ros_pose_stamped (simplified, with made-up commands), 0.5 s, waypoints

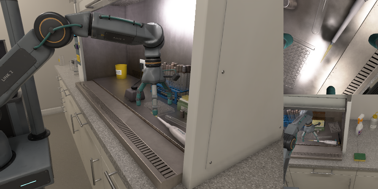R 241 581 59, 8 0 -100, -3 -100 0, 130, tips 0 -73 148, 63 37 147, -63 37 147. Camera 777 222 323, -82 47 -32, 50 87 -1
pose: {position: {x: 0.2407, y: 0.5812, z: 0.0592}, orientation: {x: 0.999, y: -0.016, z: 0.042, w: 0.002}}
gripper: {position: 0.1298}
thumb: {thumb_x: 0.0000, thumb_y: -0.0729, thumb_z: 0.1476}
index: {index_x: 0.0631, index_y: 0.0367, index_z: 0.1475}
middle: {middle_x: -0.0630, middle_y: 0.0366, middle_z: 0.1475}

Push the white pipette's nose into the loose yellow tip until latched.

pose: {position: {x: 0.2997, y: 0.5742, z: 0.0594}, orientation: {x: 0.999, y: -0.025, z: 0.026, w: -0.006}}
gripper: {position: 0.0974}
thumb: {thumb_x: 0.0000, thumb_y: -0.0603, thumb_z: 0.1468}
index: {index_x: 0.0459, index_y: 0.0263, index_z: 0.1466}
middle: {middle_x: -0.0458, middle_y: 0.0264, middle_z: 0.1466}
